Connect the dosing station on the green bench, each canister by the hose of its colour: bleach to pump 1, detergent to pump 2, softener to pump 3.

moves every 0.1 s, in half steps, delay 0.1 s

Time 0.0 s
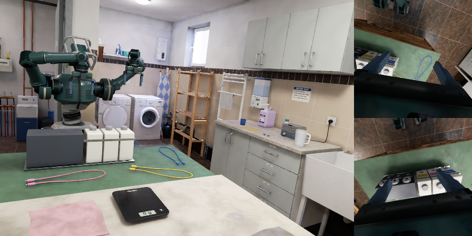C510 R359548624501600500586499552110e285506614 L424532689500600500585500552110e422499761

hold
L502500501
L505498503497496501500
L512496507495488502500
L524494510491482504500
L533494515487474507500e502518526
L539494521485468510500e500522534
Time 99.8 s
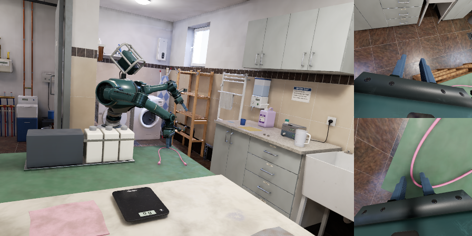C510 R499633682507600498465500406034e445548635 L529574748564577504506500400034e490532821

R532416478492522485500
R542410468490530481500
R549410463485536476500e495440509
R554410458482540475500
R554410458479540475500
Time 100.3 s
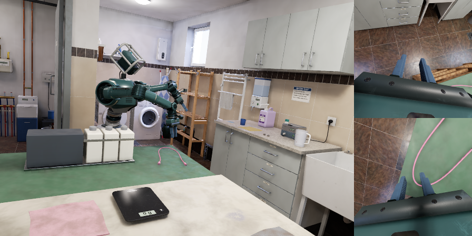C510 R509609674522596484442500419034e444533636 L529574747564577504506500400034e490532820

R553410456478540477500
R553410456477540479500
R550412456474540480500
R546418461475538482500
R539426464478534486500
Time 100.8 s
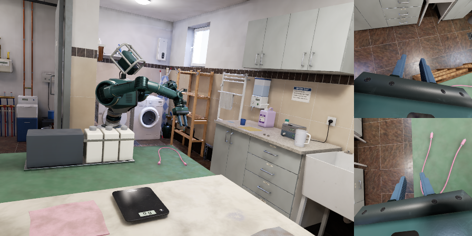C510 R523585663529584455416500446034e447523647 L529574747564576504507500400034e490532820

R528442472482524491500
R517464482487514495500
R509484491493508496500
R503496499
R500500500500500500500
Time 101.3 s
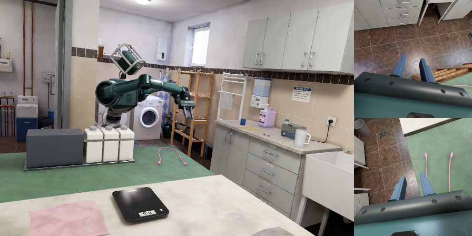C510 R529574657525577441408500461034e450522654 L529574747564577504507500400034e490532820

hold
hold
B500500499
B501502492
B502506480
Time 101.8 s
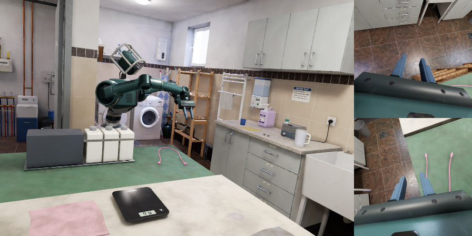C510 R528574657525577441408500461034e450522654 L529574747564577504506500400034e490532820

B504510465
B507513452
B508516441
B509518434
B510519429
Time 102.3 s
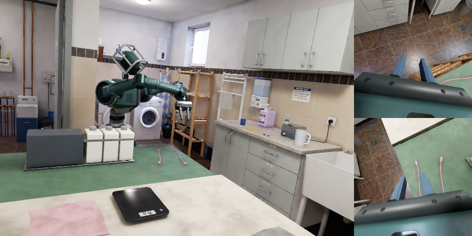C510 R517574637513577437402500480034e439522650 L534574726564577492487500401034e511532805

B510519427
B510519427
B510518431
B509517439
B507514449
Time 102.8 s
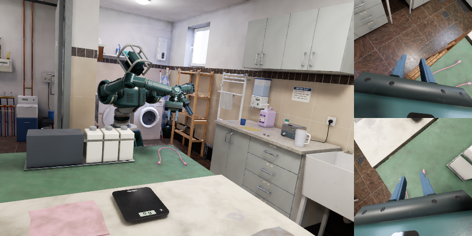C510 R496574615497577436400500506034e423522647 L536574695559577475462500408034e533532778

B505510461
B503506474
B501503489
hold
hold
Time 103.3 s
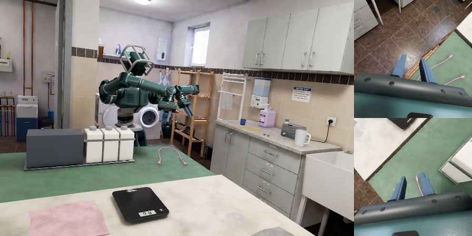C510 R487574609491577437401500514034e418522647 L534574686557577471454500411034e539532768

hold
hold
hold
hold
R500512500
R500528500
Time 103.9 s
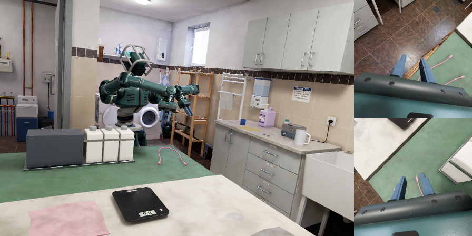C510 R488574609491577436401500514034e419522647 L534574686557577470454500411034e539532768

R502554501
R501574503
R501590503
R501596503
R501598503
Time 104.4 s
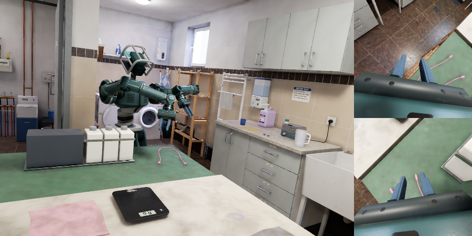C510 R488592609491577437401500514034e421532645 L534574686557577470454500411034e539532768

R501598503500498500500
R501592503
R499580502
R499560502
R502538501
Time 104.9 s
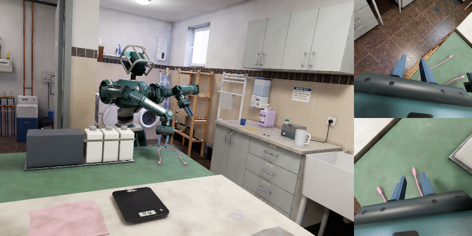C510 R488615610491577436401500514034e424544646 L534574686557577470454500411034e539532768

R500518500
R500504500
hold
hold
R498514487500498500500
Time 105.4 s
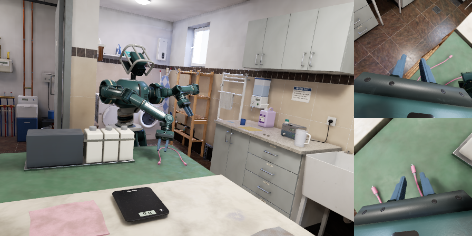C510 R488620610491577436401500514034e425547646 L534574686557577470454500411034e539532768

R495532475500496500500
R493550462500494500500
R494558456500494500500
R495554463500496500500e496552500
R497542476
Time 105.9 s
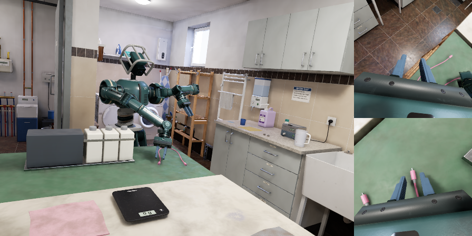C510 R487632600494577436400500510034e424557646 L534574686557577470454500411034e539532768

R499526488
R502514496
hold
hold
hold
R498502499500500500466
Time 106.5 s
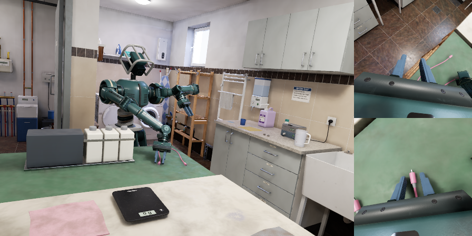C510 R487636599494577436400500509034e424560646 L534574686557576470454500411034e539532768

hold
hold
R498500499
hold
hold
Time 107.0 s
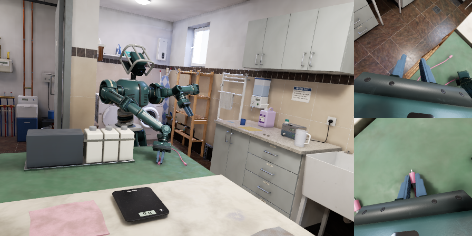C510 R487636599494577436400500509012e424560646 L534574686557577470454500411034e539532768

hold
hold
R500494500 L498506487500504500500
R500484500 L494514472500510500500
R495472504500498500500 L489528451500518500500
R488466514500496500500 L485538433500524500500
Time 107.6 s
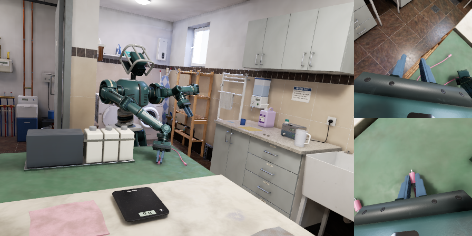C510 R487634599494576436400500509012e424559646 L534576683556577469451500413034e539533767

R477468531500490500500 L482546418500530500500
R463476548502486501500 L479550412500532500500
R449486563502482501500 L478550409497534501500e492522451
R441494573500480500500 L479550407497534501500e489520449
R437496577500478500500 L481550408498534499500
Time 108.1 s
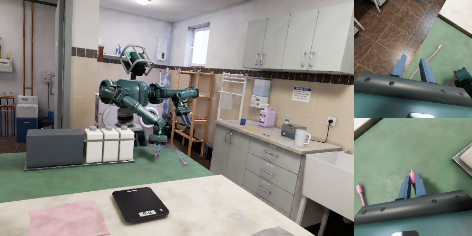C510 R477627611503576436400500496012e411545636 L529589659544577454428500431034e537539750

R438496576502478501500e462470482 L479550407498534499500
R442498571502480501500e468474488 L478552409499534502500
R449500566502482501500e475482491 L478552409499534502500
R461500547500488500500e483492493 L479554415498532499500
R475498530500492500500e492494498 L482554423498530499500
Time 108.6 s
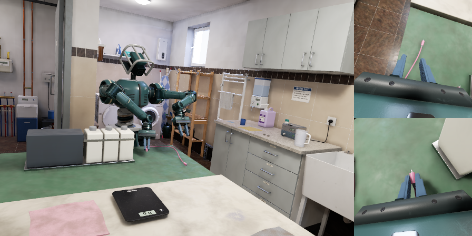C510 R462626630514577437403500478012e403539633 L523604634528577443410500456034e530548735

R488502514 L486560441497524501500
L491562461497516501500
L495550479
L499536493
L500518500
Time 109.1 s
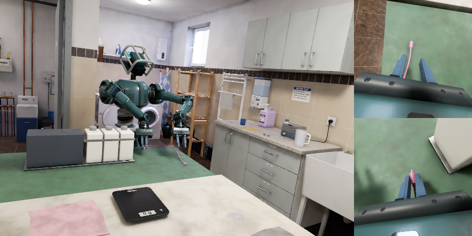C510 R459626632516577438403500476012e402539633 L520618623519577439404500471034e526556728

hold
hold
hold
R503500508 L498490504
R507500517 L495480509500502500500
R512500529500502500500 L495472513
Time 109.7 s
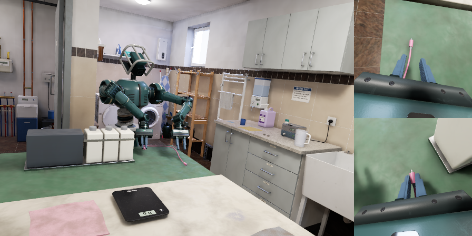C510 R460627633516577438403500476012e403539633 L520619623519577438404500471034e526557728

R516500533500504500500 L494474515500504500500
R514498530 L495492513
R509500521 L497516510
R503500511 L497528505
R501500503 L499526502
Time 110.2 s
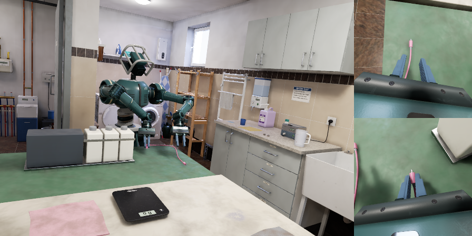C510 R463626640514577437403500477012e409541635 L519616627517576438404500473034e528555731

L500516500
hold
hold
hold
L504508484500496500500e489500483
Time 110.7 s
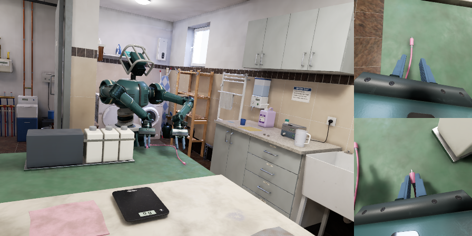C510 R463626641514577437403500477012e409541635 L519620627517576438404500473034e528557731

L512520468500490500500e475508466
L520530449500484500500
L525538436500480500500
L525548436501482498500
L522548446501486498500
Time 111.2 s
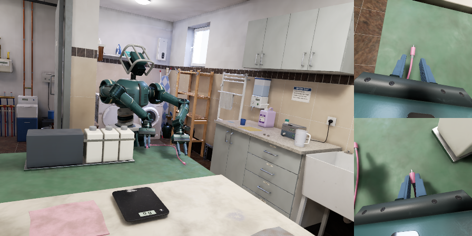C510 R463627640514577437403500477012e409541635 L524629614526577442408500460034e515564718

L517542464
L512534477
L507524488498498499500
L503514495
L501506498
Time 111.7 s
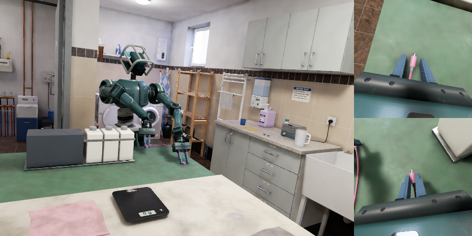C510 R463626641514577437403500477012e409541635 L526637608528577443410500456034e503571711

hold
hold
L500502500500500500466
hold
L498500499
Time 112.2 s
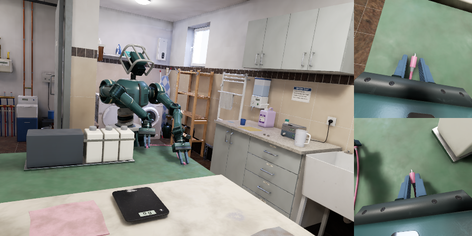C510 R463626641515577437403500477012e409541635 L527637608529577443410501456024e503571711

hold
hold
hold
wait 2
L500500500500500500510
L500500500500500500507
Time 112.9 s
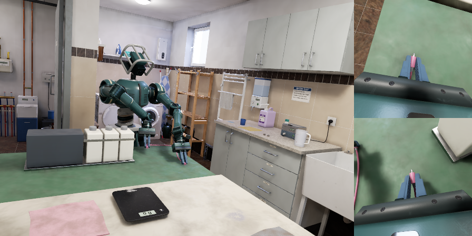C510 R463626641514577437403500477012e409541635 L526637608528577442410500456012e503571711

hold
hold
L501500503
L498500508
L495500509500500500481
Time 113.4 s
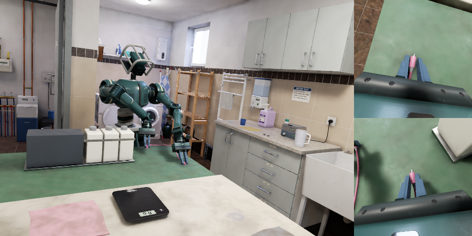C510 R463626640514577437403500477012e409541635 L526637608528577442410500456019e504571711

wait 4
L500500500
hold
hold
L500494500
L500484500
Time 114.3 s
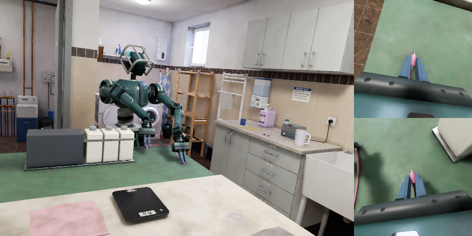C510 R463626641514577437403500477012e409541635 L526637609528577442410500456012e505570712

R497494496 L497466501
R493484492500498500500 L493452505
R486466484500496500500 L485438510502498501500
R478450473500494500500 L476428515502496501500
R472436463500492500500e433444485 L469422515500494500500
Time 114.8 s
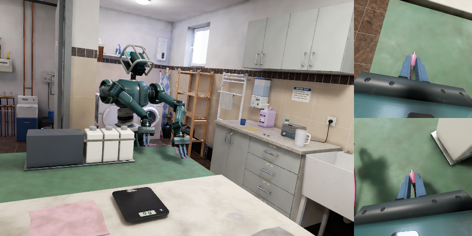C510 R461623639515577438403500476012e406538634 L524626610528577443410500456012e511564714

R466428457500490500500e419440487 L466422518500494500500
R464424456500488500500e412444492 L464422522502492501500
R466424457500488500500e407454496 L462420521502492501500
R464424456499490502500e399478494 L463422519502494501500e504446505
R464422456499490502500e401490500 L463422519502494501500
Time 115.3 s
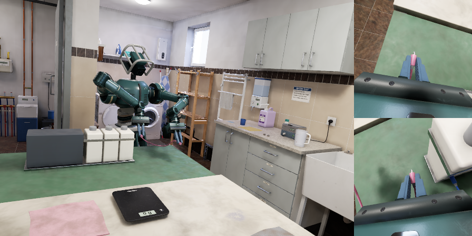C510 R453604628522577440406501466012e383524631 L515605615532577444413500450012e517550718

R464422456500490500500e401482509 L463420519500492500500
R466424457500490500500 L463420519500492500500
R464424456499490502500 L465420520500492500500
R464424456499490502500 L463422519502494501500
R464424456500490500500 L463422519502494501500
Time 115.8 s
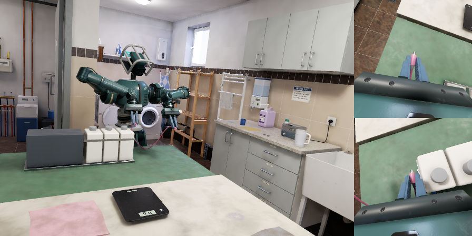C510 R443583617528577442410500457012e357520633 L505583620536576446417500444012e516537719

R466424457500490500500e436500523 L463422519501494498500
R469430461500490500500e448500522 L466428518501494498500
R471436464499490502500e459502517 L471434516500494500500
R478454473 L478452511
R486470484500496500500 L487470507500496500500
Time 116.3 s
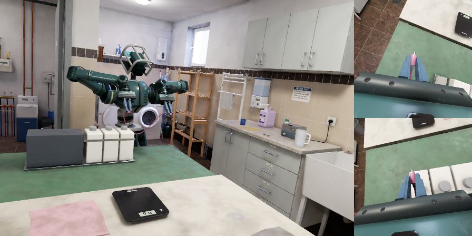C510 R434563606533577445414500448012e341521639 L495563626539577449420500440012e512526719

R495486493 L495488502
R499496497
hold
hold
hold
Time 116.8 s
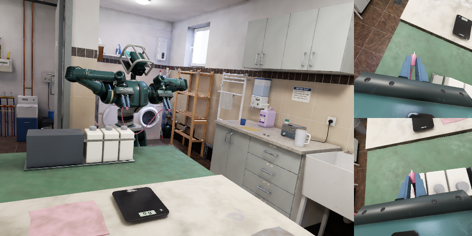C510 R432559604535577446415500447012e339521640 L493559626540577449421500438012e511523718

B498497495
B493491484
B487484470
B481478458
B477473449
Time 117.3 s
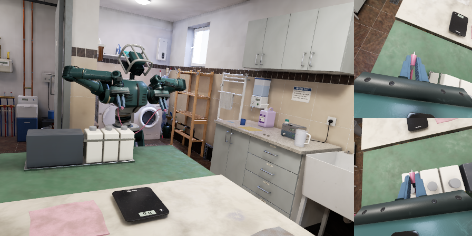C510 R418559603531577444412500452012e323521646 L480559621536577447417500443012e500523711

L499498502 B474470443
B474469441
B475471442
B477474448
B481478458
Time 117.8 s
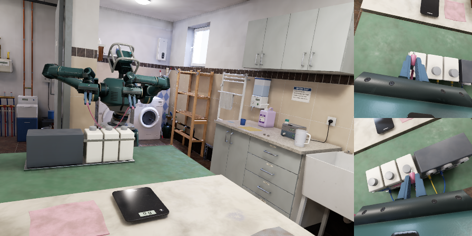C510 R365559607519577438404501472012e282521669 L430559612525577441407500462012e469523695

B487484470
B493492483
hold
hold
hold
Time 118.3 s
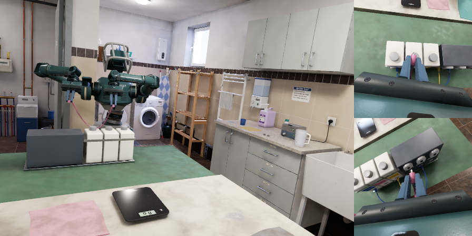C510 R347559611514577437402500479012e272521677 L412559611520576439405500469012e461523692

hold
hold
hold
hold
hold
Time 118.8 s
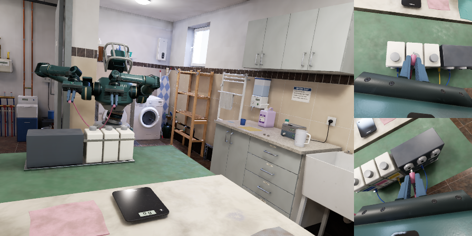C510 R347559611514577437402500479012e272521677 L412559611520577439405500469012e461523692

hold
hold
hold
hold
hold
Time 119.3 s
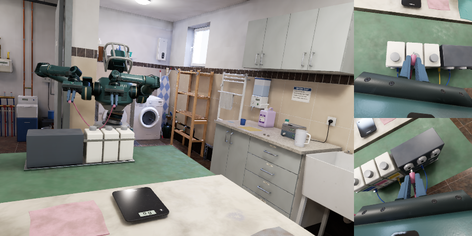C510 R347559611514577437402500479012e272521677 L412559611520577439405500469012e461523692

hold
R494510494500498500500 L496510503
R488522489500496500500 L493522505500498500500
R477542479500494500500 L488540510500496500500
R469558468500492500500 L485556512500494500500
R463570463500490500500 L481570515500494500500
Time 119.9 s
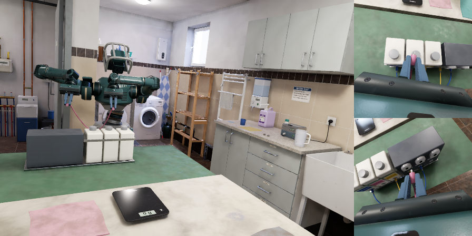C510 R344565608516577438403500476012e270525678 L411565613521576439405500467012e460525691

R458576460500488500500 L478574516502494501500
R456578459500488500500 L478576516502494501500
R458578460500488500500 L480576517500492500500
R458578460500490500500e491544500 L479578518500492500500
R458578460500490500500 L479576518502492501500
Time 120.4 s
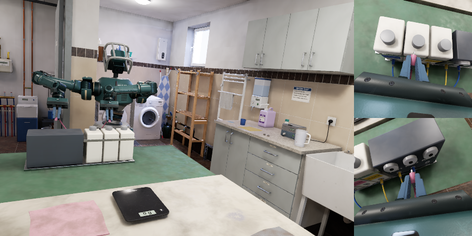C510 R332588595523577440406500465012e265538679 L404588617525576441408500461012e456536687

R455578461500488500500 L477576517502494501500
R458576460500488500500 L480576517500494500500
R461576462500490500500 L481574515500494500500
R468576463499490502500 L484574509500494500500
R478574464499492502500 L491572500500496500500e474534493
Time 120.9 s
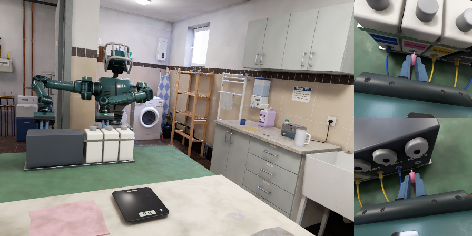C510 R321609584528577443410500456012e267544675 L399608621529577442411500455012e449547684

R490570468500496500500e525524470 L500568491500496500500
R503562472500498500500 L507562483
R509554478 L508554480
R510538485 L508540484
R505524491 L506524489
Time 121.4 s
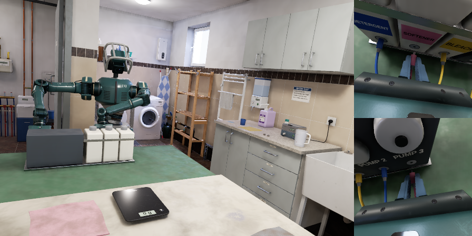C510 R321625577530577443411500454012e274550668 L400624617530577443412500453012e445556683

R503510495 L502510496
hold
hold
R499500502
hold
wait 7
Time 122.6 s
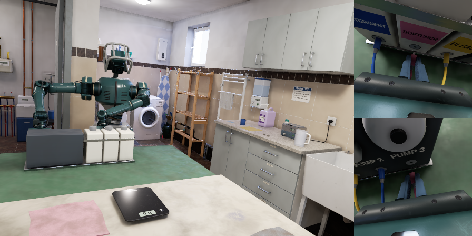C510 R322626576529577443411500454012e275551667 L401625616530576443411500454012e445556683

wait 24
R499494493 L505500491502500501500
R499488488 L508502484504500502500
R502492488 L507502486504500502500
R505496487 L506500489
R507500488
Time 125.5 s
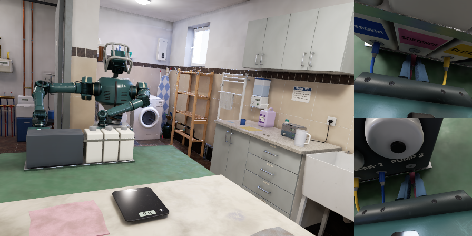C510 R322625574529577443411500454012e276551666 L402625614529578445411500453012e445557683

R506500492 L502500496
R503500495 L503500495
R501500494 L503500495
L505500491
R503500495 L507500488
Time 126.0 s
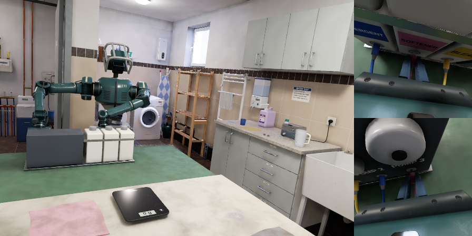C510 R323625572530577443411500454012e277551665 L403625613529578445412500453012e445557683

R505500491 L507500488
R507500488
hold
hold
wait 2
L507500486
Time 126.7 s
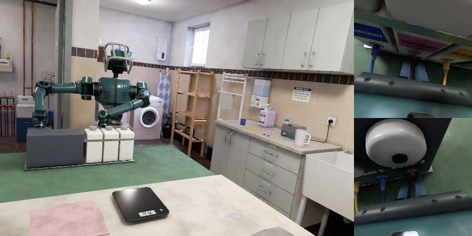C510 R323625571529577444411500454012e278551664 L403625613529579445412500453012e445557683

L508500484
R507500488 L511500479
L513498475
R507500486 L514498473
R507500486 L513500475
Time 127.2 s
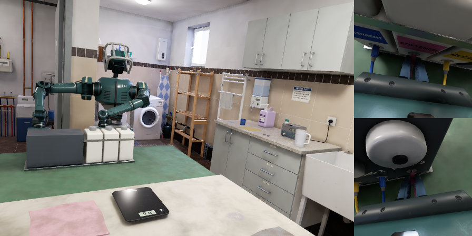C510 R323625571529577444411500454012e279552664 L403625612528579446411500453012e445557683

R509500482
R512500477
R514500473 L507500486
R514500473 L504500493
L503500495
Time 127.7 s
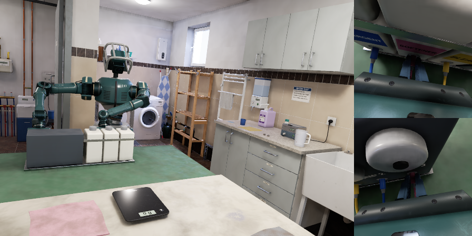C510 R324625570529578445411500454012e280552663 L404625611529579446411500454012e445558683

R508498480 L502500496
R505498487 L501500498
R500500496
R500500500 L500500500
R499500502 L499500502
